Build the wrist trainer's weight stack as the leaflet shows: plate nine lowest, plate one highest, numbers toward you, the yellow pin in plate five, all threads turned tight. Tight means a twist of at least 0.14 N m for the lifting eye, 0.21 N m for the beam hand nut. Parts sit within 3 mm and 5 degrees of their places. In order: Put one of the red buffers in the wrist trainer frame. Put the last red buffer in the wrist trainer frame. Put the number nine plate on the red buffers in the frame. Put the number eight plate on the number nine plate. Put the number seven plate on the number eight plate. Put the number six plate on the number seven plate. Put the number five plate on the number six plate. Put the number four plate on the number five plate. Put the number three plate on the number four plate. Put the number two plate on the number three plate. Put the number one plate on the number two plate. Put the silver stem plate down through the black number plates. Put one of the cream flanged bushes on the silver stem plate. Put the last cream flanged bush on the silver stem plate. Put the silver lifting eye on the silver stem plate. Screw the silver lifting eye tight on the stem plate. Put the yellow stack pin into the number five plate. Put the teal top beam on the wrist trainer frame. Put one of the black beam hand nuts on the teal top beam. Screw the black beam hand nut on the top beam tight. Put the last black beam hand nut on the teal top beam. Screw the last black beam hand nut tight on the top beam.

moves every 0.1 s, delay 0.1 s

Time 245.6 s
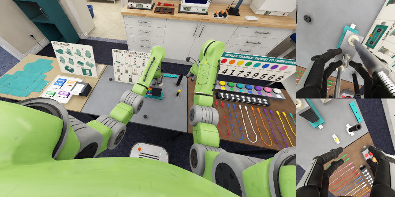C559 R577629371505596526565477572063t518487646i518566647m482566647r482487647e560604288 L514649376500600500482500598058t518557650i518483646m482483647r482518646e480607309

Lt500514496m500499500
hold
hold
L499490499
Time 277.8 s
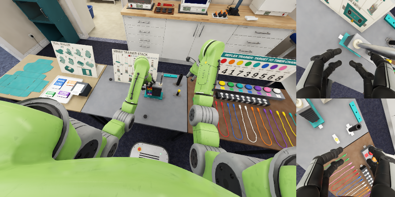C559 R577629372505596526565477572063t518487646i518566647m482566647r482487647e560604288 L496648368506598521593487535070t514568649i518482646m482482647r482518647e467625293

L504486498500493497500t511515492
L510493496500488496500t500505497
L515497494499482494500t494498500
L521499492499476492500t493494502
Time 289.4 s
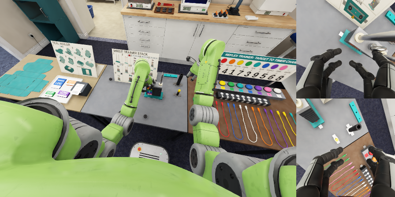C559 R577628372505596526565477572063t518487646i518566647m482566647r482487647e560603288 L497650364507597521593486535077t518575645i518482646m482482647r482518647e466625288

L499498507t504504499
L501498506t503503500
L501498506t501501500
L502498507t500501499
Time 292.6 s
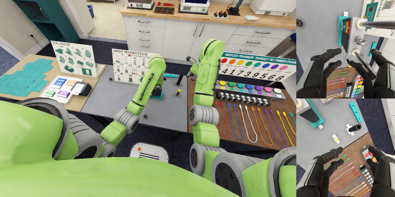C559 R577628372505596526565477572063t518487646i518566647m482566647r482487647e560603288 L521641362514596526509473596073t519571646i518482646m482482647r482518647e474616288

L508508497499490497500
L503517498
L500521498500499499500
L499519498
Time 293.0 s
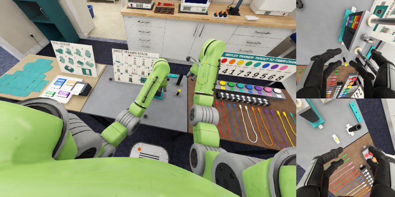C559 R577628372505596526565477572063t518487646i518566647m482566647r482487647e560603288 L525644360514595527492474596073t519571646i518482646m482482647r482518647e475617287

L499511499
L499504499
L496500499
L493500499
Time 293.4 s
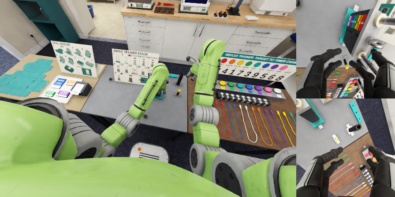C559 R577628372505596526565477572063t518487646i518566647m482566647r482487647e560603288 L525650360515595527492474596073t519571646i518482646m482482647r482518647e474620285

L491499499
L491499498
L491499498t499501500
L490499499t500504499
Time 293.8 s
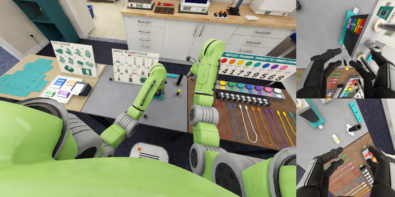C559 R577628372505596526565477572063t518487646i518566647m482566647r482487647e560603288 L522650360516595527492474596073t518571646i518482646m482482647r482518647e472620284

L491499499t501507498
Lt504508497
Lt506510496
Lt507511495
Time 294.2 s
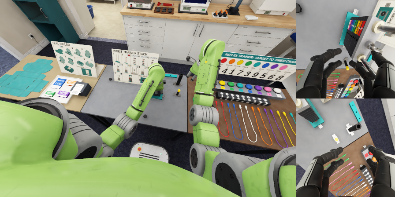C559 R577628372505596526565477572063t518487646i518566647m482566647r482487647e559603288 L520650360516595527493474596075t517573646i518482646m482482647r482518647e471621284

L493499501t508511495
L487499501t508511494
L481499501
L480500501t505510494
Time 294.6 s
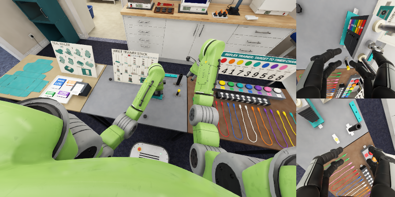C559 R577628372505596526565477572063t518487646i518566647m482566647r482487647e559603288 L520650359516595526495474597077t519575646i518482646m482482647r482518647e470621284

hold
L484499502t506509495
Lt507509496
Lt509509496
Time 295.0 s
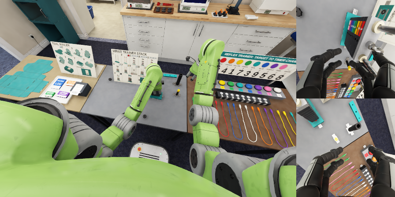C559 R576628372505596526565477572063t518487646i518566647m482566647r482487647e558603288 L518650359517595526498474597076t517574645i518482646m482482647r482518647e468621283

L486499503501492500500t511509496
L485500503t512509495
L480500502
L474500501
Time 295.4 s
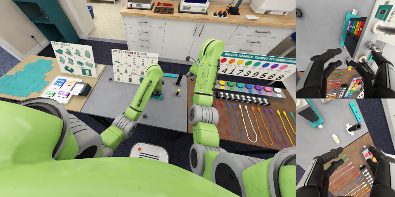C559 R576628372505596526565477572063t518487646i518566647m482566647r482487647e558603288 L518650359517595526499474597075t517573646i518482646m482482647r482518647e468621283

L473500502t511511493
Lt511515491
Lt509519489
Lt510522487
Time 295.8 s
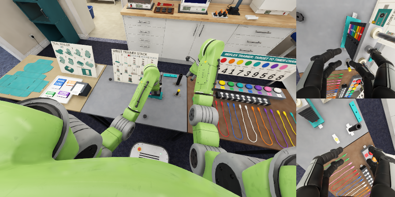C559 R576628372505596526565477572063t518487646i518566647m482566647r482487647e558603289 L515650359517595526499474597072t518570647i518482646m482482647r482518647e466622282

Lt510523487
L485498504t510520489
L483497506501496502500t510516492
L480496507502502504500t510513494
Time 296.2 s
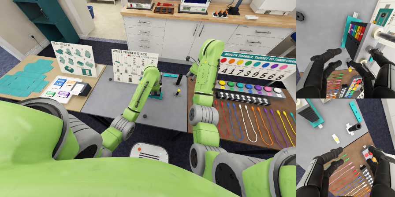C559 R576628372505596526565477572063t518487646i518566647m482566647r482487647e558603289 L515651359517595525499474597074t518572645i518482646m482482647r482518647e466622282

L477496509503509506500t510510495
Re501499501 L475497510503515508500t509510495e499503508
L474497511503519509500t509512495
L475496512503521510500
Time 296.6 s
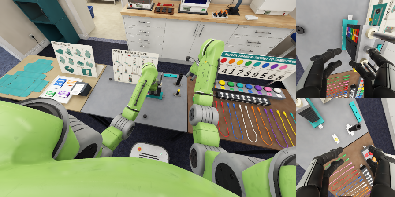C559 R576628372505596526565477572063t518487646i518566647m482566647r482487647e558603289 L511650360516596524522473594068t519567647i518482646m482482647r482518647e466622284

L476495513503521510500t509515494
L477495513503521510500t509519491
L478495513503522510500t509523489
L480494514503523509500t509525487
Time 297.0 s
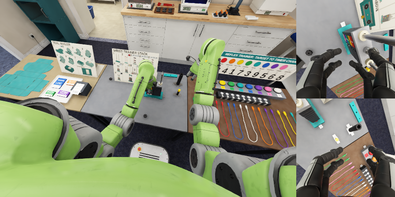C559 R577627372505596526565477572063t518487646i518566647m482566647r482487647e559602290 L505649363512597521560476577068t519566648i518482646m482482647r482518647e466622287

L482494513503522508500t508524487
L485493512504520508500t507522488
L489492511504515506500t505517491
L493492509503510504500t503510496
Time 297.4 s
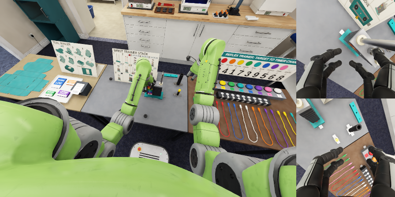C559 R578627372505596526565477572063t518487646i518566647m482566647r482487647e561602289 L499650365507598519586484548077t520576644i518482646m482482647r482518647e467622289

L497492506503504501500t501503500
Lt499497503
Lt498496503
Lt498497502
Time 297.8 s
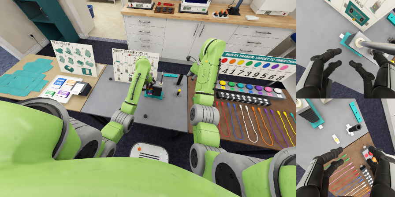C559 R577627372505596526565477572063t518487646i518566647m482566647r482487647e560602288 L497649366505598520592488537076t519574646i518482646m482482647r482518647e467622290

Lt499501500
L498497502t501504498
L499497504t504507496
L500497506t506510494
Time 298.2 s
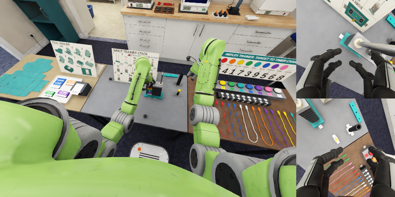C559 R577627372505596526565477572063t518487646i518566647m482566647r482487647e560602288 L497648367505598521592487538074t516572647i518482646m482482647r482518647e467622290

L501497507t509512493
L501496509t511514492
L500500501500500500500t511516491
Lt511515492
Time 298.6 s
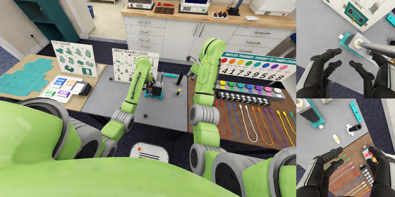C559 R578627372505596526565477572063t518487646i518566647m482566647r482487647e561602289 L497649368506598521592487536074t517572645i518482646m482482647r482518647e468622292

L501498502t509511494
Lt504505499
Lt501500501
Lt497498502
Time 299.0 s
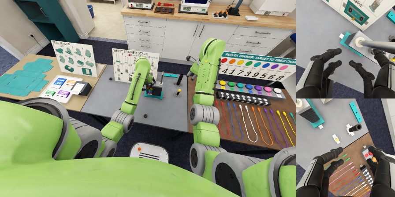C559 R578627372505596526565477572063t518487646i518566647m482566647r482487647e561602289 L497650367506598520593488533077t522575644i518482646m482482647r482518647e467623291

L500498505t494501501
L499499509500495499500t493503499
L499500512500492499500t495506497
L503499508500488500500t502509495
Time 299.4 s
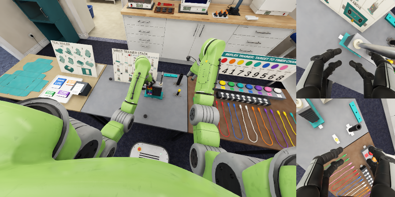C559 R577627372505596526565477572063t518487646i518566647m482566647r482487647e560602289 L497649369506598521592486536073t511572647i518482646m482482647r482518647e467622292

L507499504499483501500t511512494
L512498503498476502500t511515493
L515497504498470503500t511519491
L516497506498468504500t511523489
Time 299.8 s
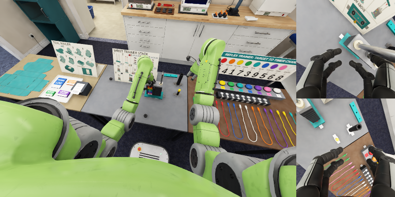C559 R578627373505596526565477572063t518487646i518566647m482566647r482487647e561602291 L499649369503598521585487550072t509570646i518482646m482482647r482518647e470621294

L516497509497470503500t511525487
L514497513496475503500t511526487
L511498516496480503500
L502504506499500500500 B500500500
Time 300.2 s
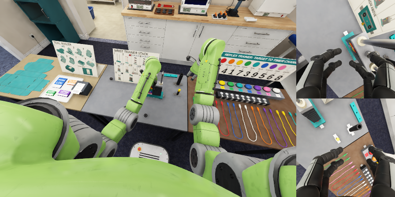C559 R578626374505596527565476572063t518487646i518566647m482566647r482487647e561602292 L504648367494598520566489574070t509569646i518482646m482482647r482518647e474618295

L500504507499503500500t511527487
hold
Lt507524488
hold
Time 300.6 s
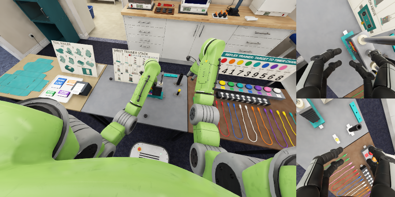C559 R578627373505596526565477572063t518487646i518566647m482566647r482487647e561602290 L504649364496598522568487572073t513571646i518482646m482482647r482518647e472620290

hold
L502501509
L501501508
L501500507
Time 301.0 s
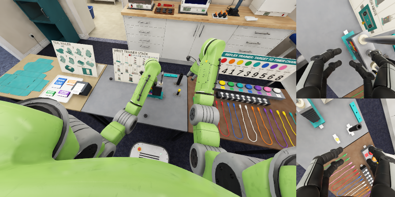C559 R578627373505596526565477572063t518487646i518566647m482566647r482487647e561602291 L504649364496598521567487573073t513572646i518482646m482482647r482518647e472619291

L501500507
L501500506
L501500505
L501500505
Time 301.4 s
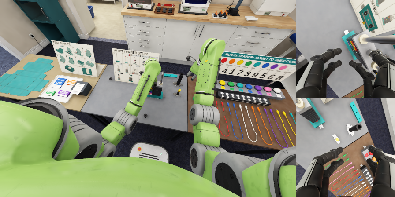C559 R578627373505596526565477572063t518487646i518566647m482566647r482487647e561602290 L503649363495598520567488573076t514574645i518482646m482482647r482518647e471619290

L501499505
L500499504
L500499504
L499498502
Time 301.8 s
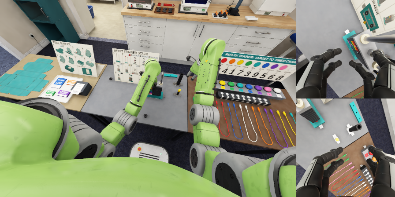C559 R578627372505596526565477572063t518487646i518566647m482566647r482487647e561602290 L503649362495598520567489573078t515576644i518482646m482482647r482518647e471619289

L498498500
L497497499
L496496499t506517490
Lt507516490
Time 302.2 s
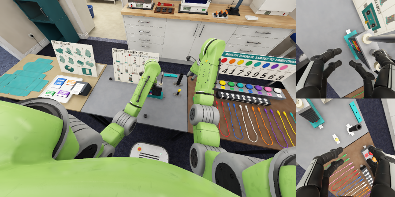C559 R577627372505596526565477572063t518487646i518566647m482566647r482487647e560602289 L502650360494598519567490574084t516582642i518482646m482482647r482518647e470619287

L497495501t508515490
Lt508514490
L498494503t509514490
Lt505512492
